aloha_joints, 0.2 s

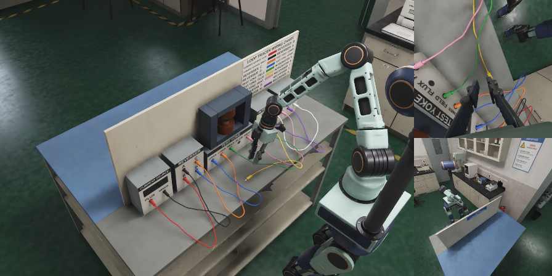R joints 40 44 50 119 -39 31 -43, 467 69 923, 6 23 -97, -97 24 0, 24. Torso joints 423. Base. Camera -149 966 2096, 51 -50 -70, -70 -72 0
[0.696, 0.771, 0.868, 2.075, -0.674, 0.543, -0.749, 0.17, 0.423, 0.000, 0.000, 0.000]

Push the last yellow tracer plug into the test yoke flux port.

[0.668, 0.824, 0.882, 2.076, -0.716, 0.542, -0.831, 0.17, 0.423, 0.000, 0.000, 0.000]
